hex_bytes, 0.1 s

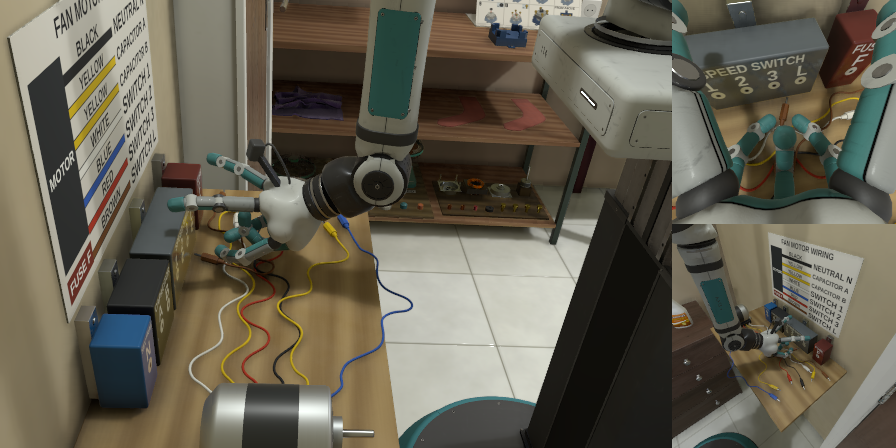R -122 509 752, -81 56 15, 56 67 49, 90, tips 0 -119 127, 112 -36 129, 11 15 147, 13 -17 93, -18 -5 147. Base. Camera 556, 4 53 85, 100 -7 0

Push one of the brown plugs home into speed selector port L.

7E78168547D383A82F6EC800800800800800800800800800800800800800800800800800800
